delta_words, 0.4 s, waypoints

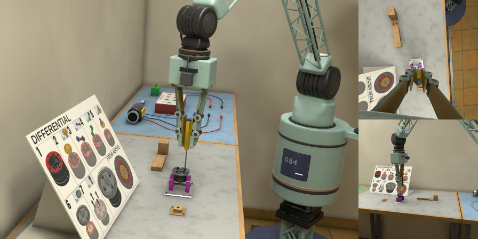R 55 421 1270, 0 100 0, 94 0 -34, 21. Base. Camera 584, 2 28 96, 100 -7 0

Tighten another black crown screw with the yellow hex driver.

R up 4 ccw 5 close 21 B500500500
